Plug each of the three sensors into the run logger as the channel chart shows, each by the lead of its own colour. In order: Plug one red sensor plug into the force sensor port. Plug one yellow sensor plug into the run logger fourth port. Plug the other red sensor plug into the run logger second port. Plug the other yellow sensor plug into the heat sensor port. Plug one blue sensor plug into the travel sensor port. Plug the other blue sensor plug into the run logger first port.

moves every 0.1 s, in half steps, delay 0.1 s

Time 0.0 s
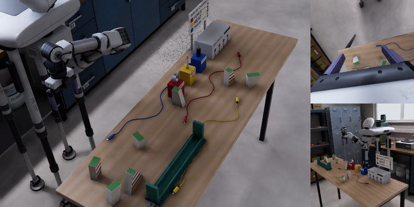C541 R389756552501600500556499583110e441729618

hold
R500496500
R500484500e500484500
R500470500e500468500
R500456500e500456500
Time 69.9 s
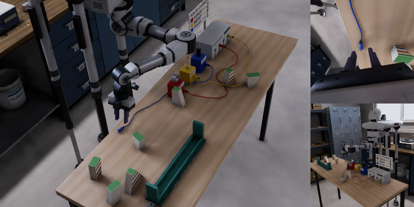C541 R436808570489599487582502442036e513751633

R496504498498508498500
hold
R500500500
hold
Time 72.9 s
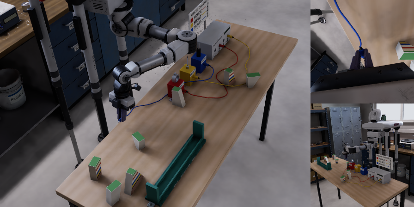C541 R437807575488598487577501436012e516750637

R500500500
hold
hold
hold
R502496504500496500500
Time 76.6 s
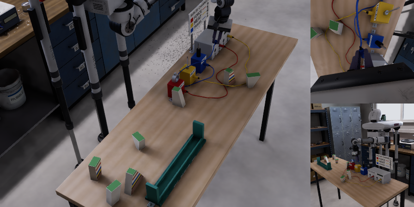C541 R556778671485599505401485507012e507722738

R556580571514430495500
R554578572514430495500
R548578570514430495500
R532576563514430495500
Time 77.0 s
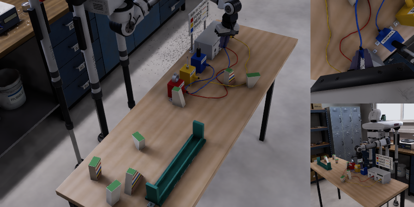C541 R567794686485599507410489457012e508727740

R513572555514430495500
R494560543512438495500
R483550532512448495500
R482534520508464495500
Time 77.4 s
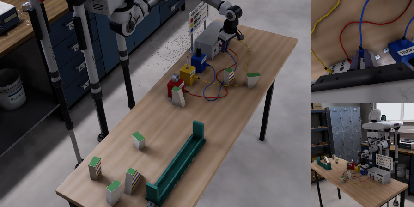C541 R567808696485598509438498422012e506730744

R487518509504478498500
R494506503
R498502502
R500500500500500500500
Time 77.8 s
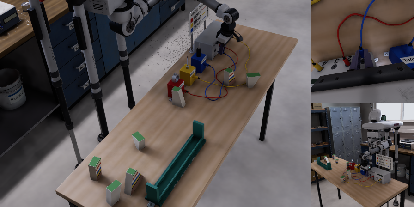C541 R565810697485598510446500416012e505730745

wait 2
R498500504
R497500506
R495502510
R495502510
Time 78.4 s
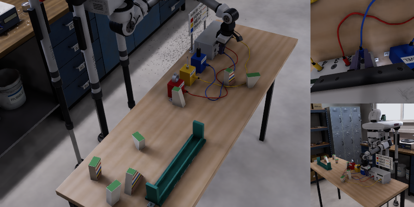C541 R565810698485598510446500416012e504730746

R495504510
R495502508
R491500507
R489500507
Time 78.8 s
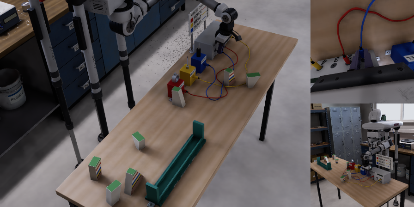C541 R564811700485598510446500416012e502730747

R489500509
R487500509
R481500512
R477500516
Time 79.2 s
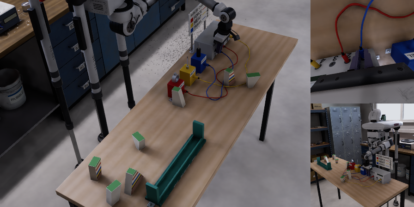C541 R562811701486599509445500416012e500729749

R474502518502498504500
R473502516
R472502519
hold
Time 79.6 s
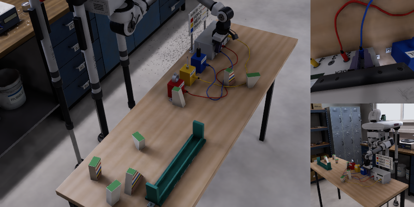C541 R561810701489599508446501416012e498729751

hold
R481502512
R486500505
R494500503
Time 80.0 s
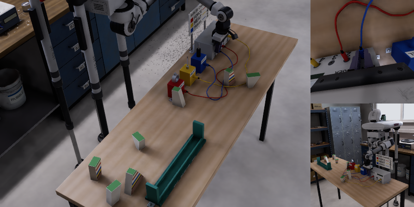C541 R561810701488599508446500416012e499729750

R500500500
R500500500
hold
hold
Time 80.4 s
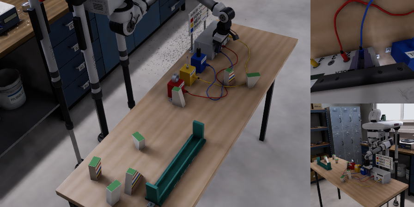C541 R561811701485598510446500416012e501729749

R500500500500500502518
R498498500
R500494500500500500500
R504484498
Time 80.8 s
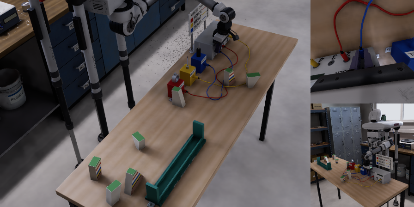C541 R561811701485598510446500416015e501729749

R513464491
R525442484500500500540
R538422475500500500540
R547412468500500500536
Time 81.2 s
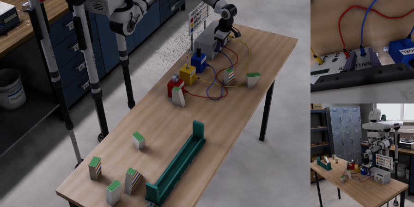C541 R565802699485598510446500416051e503725745

R547416466
R544428470
R530450481
R519470488
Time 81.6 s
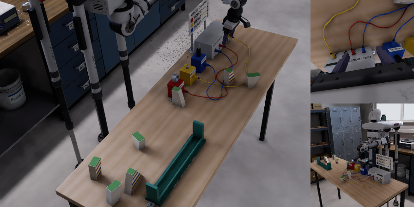C541 R574785693485598510446500416080e508720736

hold
R502498498
hold
hold
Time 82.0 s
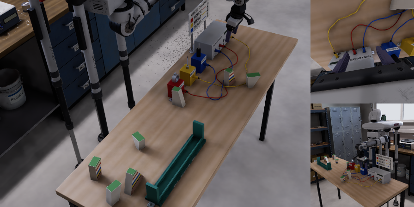C541 R575783692485598510446500416080e509720735

hold
hold
hold
hold
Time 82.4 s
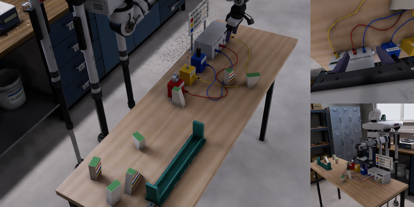C541 R575783692485598510446500416080e509720735

hold
hold
hold
hold
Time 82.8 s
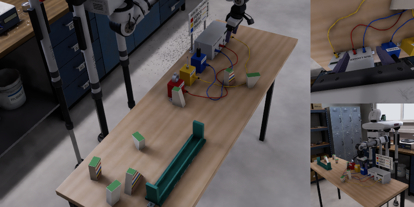C541 R575783692485598510446500416080e509720735

done
